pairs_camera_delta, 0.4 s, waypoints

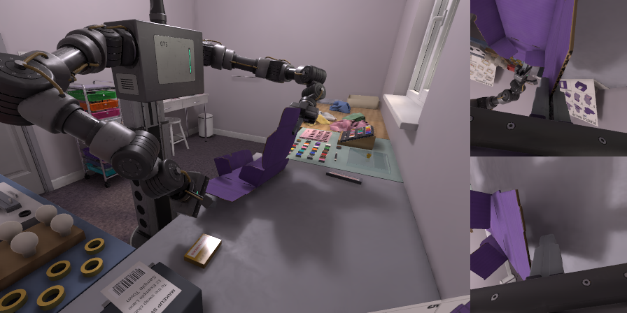R -71 141 666, 45 44 78, -26 90 -35, 0. L 218 -98 850, -51 78 -37, 84 35 -42, 2. Base. Camera 1197, 2 -92 -39

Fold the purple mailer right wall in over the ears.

R: position x=+22 y=-56 z=+30 rotation rx=-3.1 ry=+1.0 rz=+3.9 grip=+22 | L: position x=-16 y=+21 z=-19 rotation rx=+7.0 ry=+2.0 rz=-4.4 grip=-2 | base forward=+0 left=+0 turn_left=+0.0
